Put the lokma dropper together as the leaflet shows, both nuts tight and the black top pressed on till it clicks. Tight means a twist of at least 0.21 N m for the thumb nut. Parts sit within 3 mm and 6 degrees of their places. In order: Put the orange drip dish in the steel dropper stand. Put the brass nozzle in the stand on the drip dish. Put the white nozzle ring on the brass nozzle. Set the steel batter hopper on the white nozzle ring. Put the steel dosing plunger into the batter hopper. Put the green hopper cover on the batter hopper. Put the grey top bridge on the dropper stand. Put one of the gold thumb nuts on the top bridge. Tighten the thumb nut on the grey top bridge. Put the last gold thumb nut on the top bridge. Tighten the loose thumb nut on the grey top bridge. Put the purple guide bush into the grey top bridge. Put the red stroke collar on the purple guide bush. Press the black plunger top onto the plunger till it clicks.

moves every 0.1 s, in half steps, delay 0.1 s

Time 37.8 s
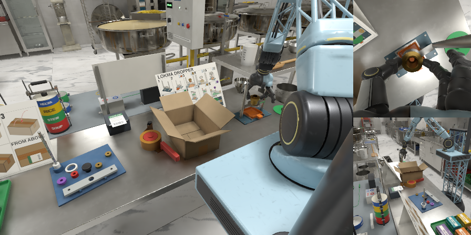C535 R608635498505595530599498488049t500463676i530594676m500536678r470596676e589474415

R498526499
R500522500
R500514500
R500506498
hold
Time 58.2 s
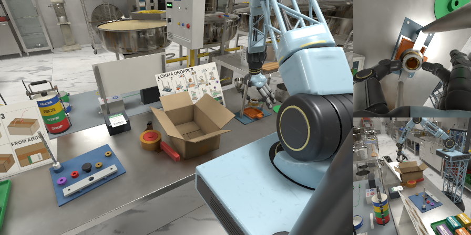C535 R608642499518598502574488433046t500464658i530601674m500533660r470600674e565486427

Rt500496506i500516490r500516489
Rt500500502i500515489r500513490
Rt500500501i500510492r500510492
R500496500t500501499r500507494
R500482500i500503497
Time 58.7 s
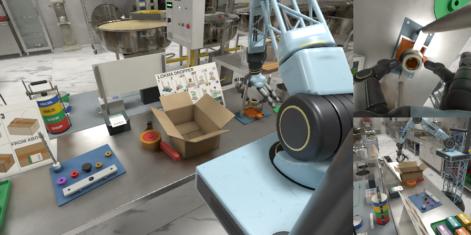C535 R608642499518598502574488433059t500457667i530622659m500540667r470621660e565486427

R500466502t500501500i500502498m500501502r500502498
R499456504t500497505m500505507e505474480
R499452506500498500500t500494509m500506509
R501448512502496500500t500491508m500509508r500501500
R502440516504496499500t500490505m500510504
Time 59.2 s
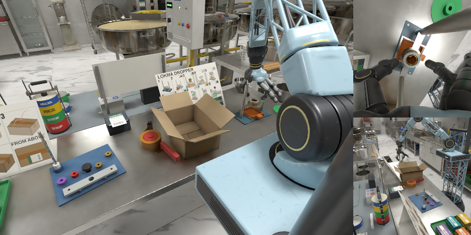C535 R609631500518598503574488434070t500453672i530624657m500546675r470624657e565480422

R501422522503494497500t500489502m500511502
R501402529503492497500t500488501m500511501
R500388533506490499500t500488500m500511500
R502384534506490499500t500488500m500511500
R503386536506490499500t500488500m500511500e509464461
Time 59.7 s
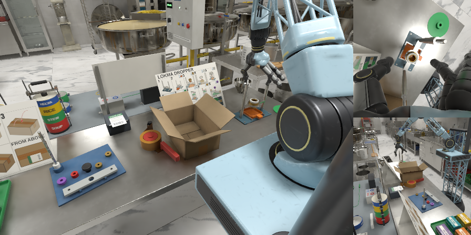C535 R609610506519598508578489438100t500438676i530624657m500561679r470625657e564471414

R501398539506490499500t500488500m500511500e511472469
R501424547508488498500t500491500m500510499e508486484
R496454561510484498500t500492499e509502502
R493488582512480497500t500495500e512520524
R497514597516478496500e518536541
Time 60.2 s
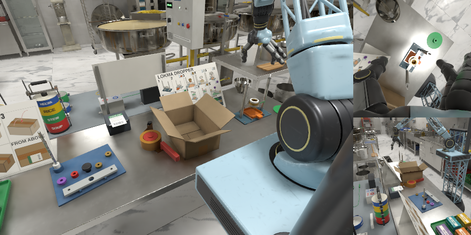C535 R609586521520596518585492449131t500422676i530624657m500577678r470625657e567467410

R503550598516478498500t500498500m500501500
R508578591516478498500
R510594584516480500500
R510598582516480500500
R512598582516480500500
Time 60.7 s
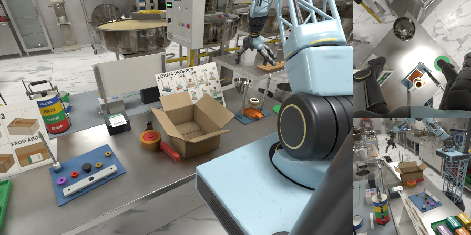C535 R610600543517593532593495464135t500420676i530624657m500578678r470625657e573480423

R512598582516480500500
R510592576517482502500
R509582564515486502500
R508564548511490501500
R504548532507494502500
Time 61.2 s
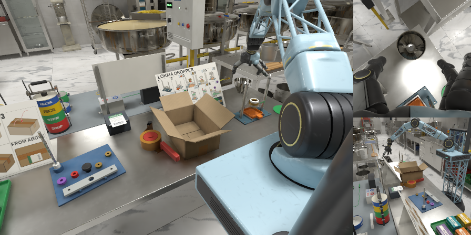C535 R613626565510589545598499480135t500420676i530624657m500578678r470625657e586505438

R503532520
R503522512
R499516506502500500500
R499510504
hold
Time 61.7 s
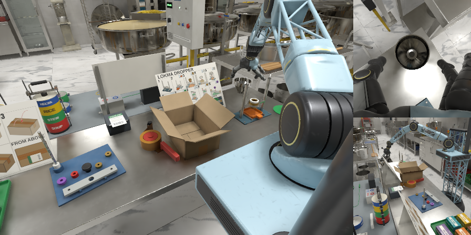C535 R614633570508588547598500482135t500420676i530624657m500578678r470625657e588512441

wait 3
Rt500498500m500502500
Rt500494501m500506501
Rt500491501m500510501
Rt500491500m500509500
Rt500493500
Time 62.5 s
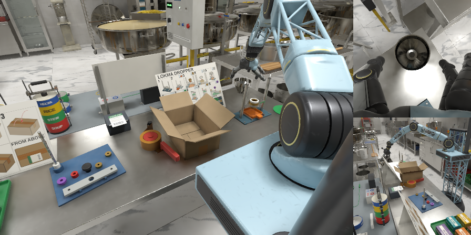C535 R614633570509588547598500482152t500412677i530624657m500587678r470625657e588512441

hold
Rt500499500m500501500
hold
R500502502t500502499m500498500
R502514508t500505499m500494500
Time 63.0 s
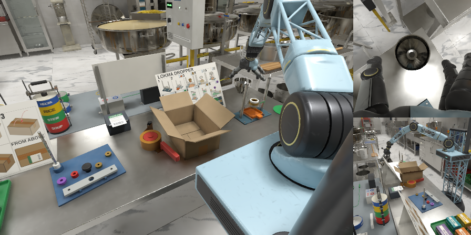C535 R614633570509588547598500482152t500408677i530624657m500591678r470625657e588512441

R504528516t500508499m500491500
R505532521t500509500m500494500
R505530519t500503500m500496500
R502528516502500500500t500502500m500496500
R501528514t500502500
